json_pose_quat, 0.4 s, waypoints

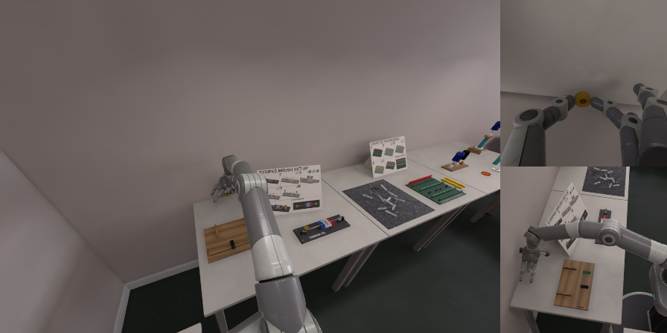R 854 -133 74, 22 6 -97, -1 100 6, 26, tips 0 -27 175, 30 95 176, 0 22 177, -30 95 176. Camera 20 116 850, 75 -38 -55, -45 -89 0
{"arm": {"position": [0.854, -0.133, 0.074], "rotation": [0.112, 0.000, 0.993, 0.032], "gripper": 0.026, "thumb": [0.000, -0.027, 0.175], "index": [0.030, 0.095, 0.176], "middle": [0.000, 0.022, 0.177], "ring": [-0.030, 0.095, 0.176]}}

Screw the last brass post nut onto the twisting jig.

{"arm": {"position": [0.776, -0.142, 0.109], "rotation": [0.110, 0.025, 0.993, 0.028], "gripper": 0.011, "thumb": [0.000, -0.018, 0.173], "middle": [0.000, 0.009, 0.172]}}
